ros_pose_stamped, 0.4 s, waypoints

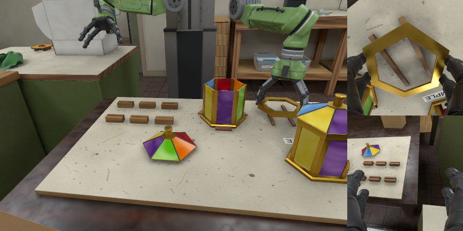R 310 -315 241, 85 17 -50, 15 -99 -9, 126, tips 18 -74 147, 18 74 147, -18 74 147, -18 -74 147. L 471 349 56, 9 -5 -100, 49 87 0, 117, tips 18 67 147, 18 -66 147, -18 -66 147, -18 67 147. Base. Camera 1193 120 395, -87 -15 -48, -15 99 -4
right_pose: {position: {x: 0.3099, y: -0.3150, z: 0.2408}, orientation: {x: -0.866, y: -0.042, z: -0.493, w: 0.074}}
right_gripper: {position: 0.1261}
right_thumb: {thumb_x: 0.0184, thumb_y: -0.0738, thumb_z: 0.1467}
right_index: {index_x: 0.0184, index_y: 0.0737, index_z: 0.1467}
right_middle: {middle_x: -0.0184, middle_y: 0.0736, middle_z: 0.1467}
right_ring: {ring_x: -0.0184, ring_y: -0.0736, ring_z: 0.1467}
left_pose: {position: {x: 0.4710, y: 0.3493, z: 0.0558}, orientation: {x: 0.255, y: 0.966, z: -0.014, w: 0.048}}
left_gripper: {position: 0.1166}
left_thumb: {thumb_x: 0.0183, thumb_y: 0.0670, thumb_z: 0.1473}
left_index: {index_x: 0.0184, index_y: -0.0655, index_z: 0.1469}
left_middle: {middle_x: -0.0184, middle_y: -0.0656, middle_z: 0.1468}
left_ring: {ring_x: -0.0184, ring_y: 0.0666, ring_z: 0.1467}
base: {forward: 0.0000, left: 0.0000, turn_left: 0.000}

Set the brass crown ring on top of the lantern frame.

right_pose: {position: {x: 0.3094, y: -0.3153, z: 0.2408}, orientation: {x: -0.866, y: -0.041, z: -0.493, w: 0.075}}
left_pose: {position: {x: 0.4761, y: 0.3231, z: 0.1360}, orientation: {x: 0.255, y: 0.966, z: -0.014, w: 0.049}}
left_gripper: {position: 0.1016}
left_thumb: {thumb_x: 0.0183, thumb_y: 0.0368, thumb_z: 0.1505}
left_index: {index_x: 0.0184, index_y: -0.0196, index_z: 0.1475}
left_middle: {middle_x: -0.0184, middle_y: -0.0196, middle_z: 0.1474}
left_ring: {ring_x: -0.0184, ring_y: 0.0200, ring_z: 0.1476}
base: {forward: -0.0001, left: -0.0002, turn_left: 0.000}
